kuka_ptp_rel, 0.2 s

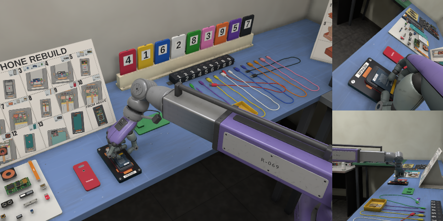R joints 24 87 158 34 -82 -75, 671 -161 29, -11 2 -99, 65 76 -6, 10, tips 18 28 104, 18 68 106, 6 36 87, -9 32 78, -18 32 70. Torso joints 592. Base. Camera 363 553 851, 18 -75 -63, -96 -26 3

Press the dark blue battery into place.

PTP_REL {A1 0.12, A2 -0.49, A3 -0.3, A4 0.33, A5 -0.15, A6 -0.02}
GRIP(7.8)
